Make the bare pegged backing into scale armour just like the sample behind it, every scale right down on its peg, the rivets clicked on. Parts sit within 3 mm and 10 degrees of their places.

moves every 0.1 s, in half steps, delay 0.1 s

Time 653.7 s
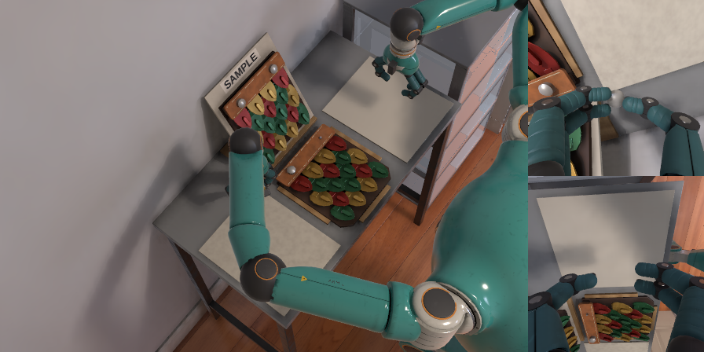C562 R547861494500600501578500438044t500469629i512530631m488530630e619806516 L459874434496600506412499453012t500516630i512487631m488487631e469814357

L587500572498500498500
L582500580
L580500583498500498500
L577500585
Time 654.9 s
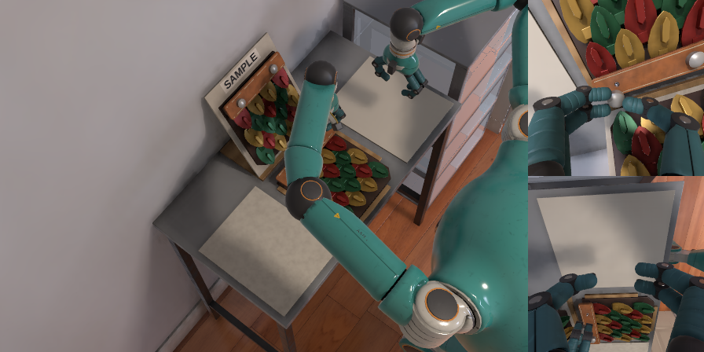C562 R547861494500600501578501438044t500469629i512530631m488530630e619806516 L499874473498600504412500453012t500516630i512487631m488487631e491815397

L500500500
L500502500
L500512498498500502500
L500526498
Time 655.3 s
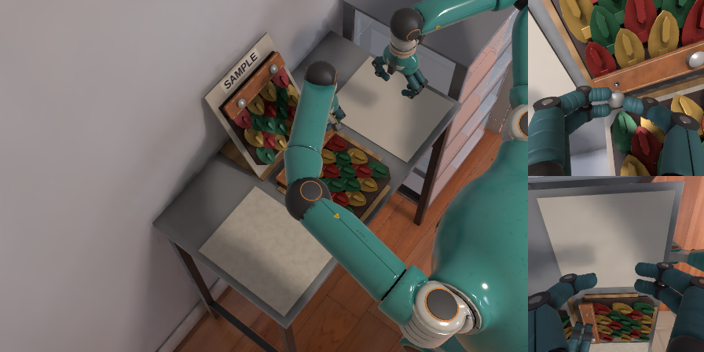C562 R547861494500600501578501438044t500469629i512530631m488530630e619806516 L499874473498600504412500453012t500516630i512487631m488487631e491815397

L500532498
L500530500
L500524500
L500518500
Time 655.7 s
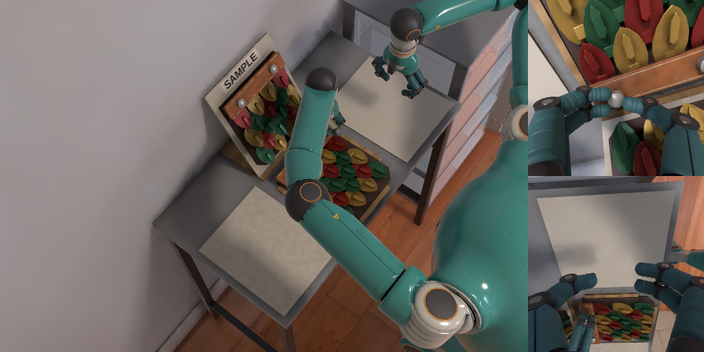C562 R547861494500600501578501438044t500469629i512530631m488530630e619806516 L498880473497600503412499453012t500516630i512487631m488487631e491818397

L500516500
L500514500
L500514500
L500514500
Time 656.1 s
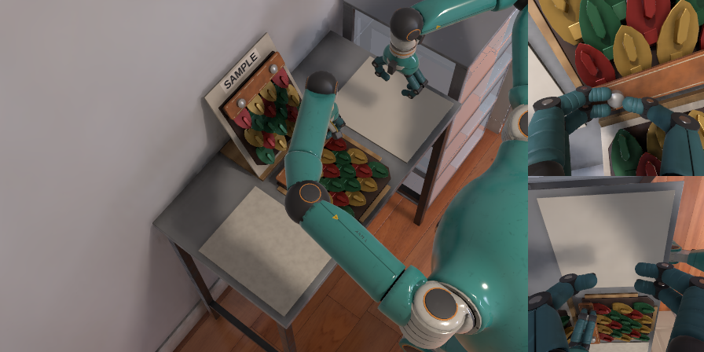C562 R547861494500600501578501438044t500469629i512530631m488530630e619806516 L499883473497600503412499453012t500516630i512487631m488487631e490820397

L500514500
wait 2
L498504500i500511495
L498496500
L500494500
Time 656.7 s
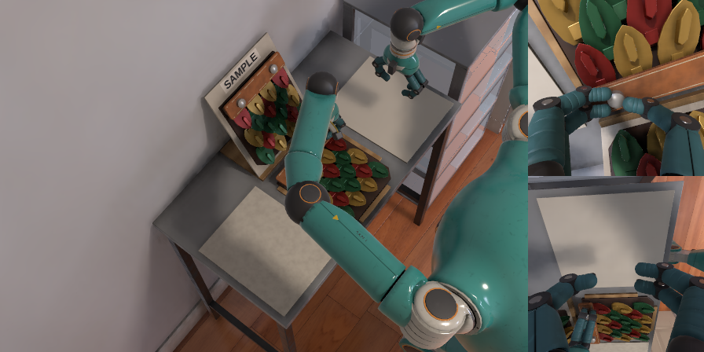C562 R547861494500600501578501438044t500469629i512530631m488530630e619806516 L499883473497600503412499453013t500517629i512487631m488487631e490820397

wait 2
Lt500492496i500506497m500506497
L500498500t500500499i500501500m500501500
L500500500t500502500i500498500m500498500
Lt500503500i500497500m500497500
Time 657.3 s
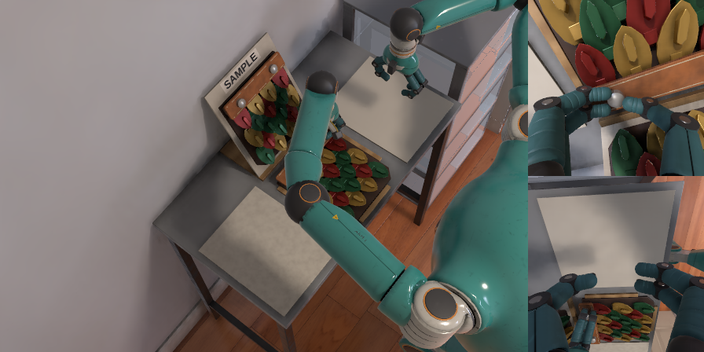C562 R547861494500600501578501438044t500469629i512530631m488530630e619806516 L499883473497600503412499453013t500517630i512487632m488487631e490820397

Lt500505500i500495500m500495500
L498498500t500506500i500492500m500492500
L500482500
L500464498t500502500i500496499
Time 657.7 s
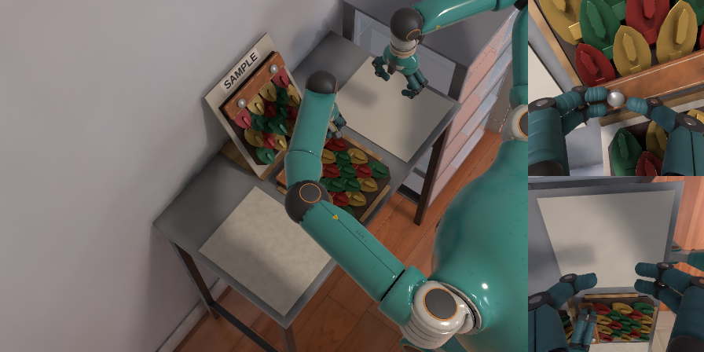C562 R547861494500600501578501438044t500469629i512530631m488530630e619806516 L498883473497600503412499453024t500522630i512481631m488481631e490820397

L496456483
L491458462m500500499
L485468431498500500500
L480480407
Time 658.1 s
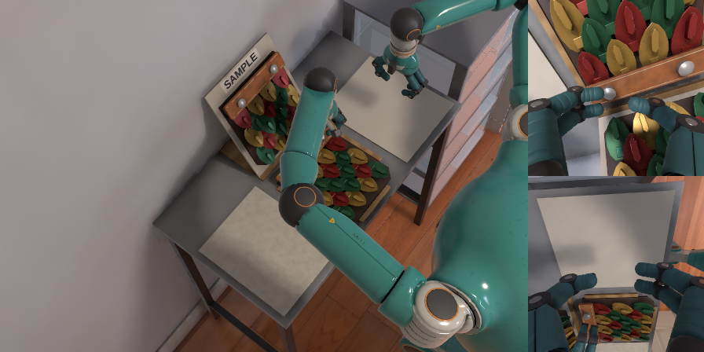C562 R547861494500600501578501438044t500469629i512530631m488530630e619806516 L497874467497600503412499453028t500523630i512478631m488478631e488815393

L476476392498500498500
L476466392497500496500e451472401
L476460392
L478460392
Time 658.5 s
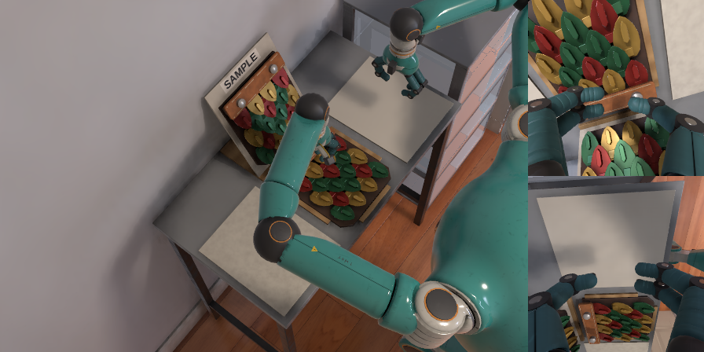C562 R547861494500600501578501438044t500469629i512530631m488530630e619806516 L493868445498600502412499453028t500523630i512478630m488478630e476810374

L478458392496500497500
L478462396
L483470419
L489482446
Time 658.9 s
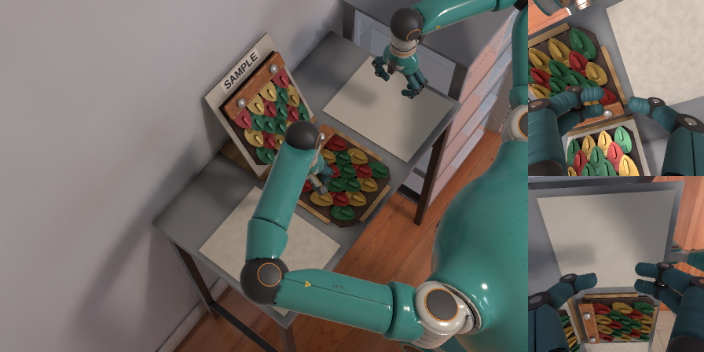C562 R547861494500600501578501438044t500469629i512530631m488530630e619806516 L488859422499600501412500453028t500523630i512478630m488478630e470805352

L495490475
hold
hold
hold
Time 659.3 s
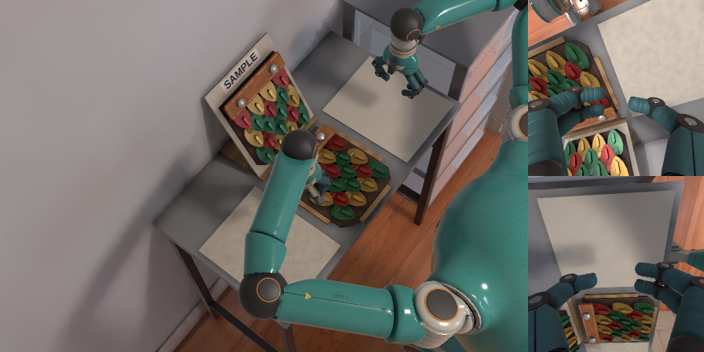C562 R547861494500600501578501438044t500469629i512530631m488530630e619806516 L487857417500600500412500453028t500523630i512478630m488478630e470804345

hold
hold
hold
hold
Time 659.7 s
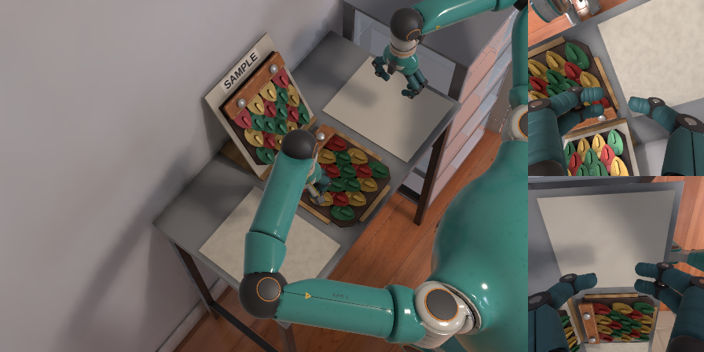C562 R547861494500600501578501438044t500469629i512530631m488530630e619806516 L487857417500600500412500453028t500523630i512478630m488478630e470804345

hold
hold
hold
hold
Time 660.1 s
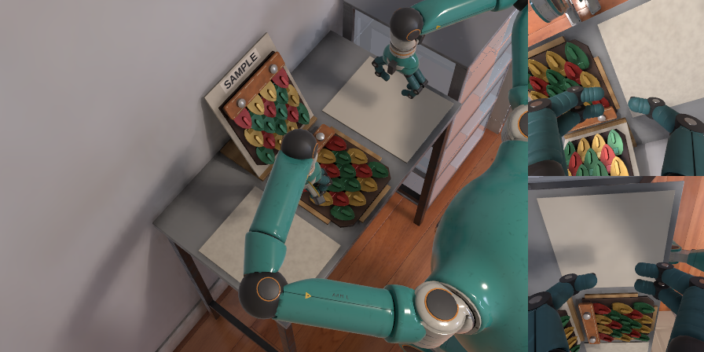C562 R547861494500600501578501438044t500469629i512530631m488530630e619806516 L487857418500600500412500453028t500523630i512478630m488478630e470804345

done
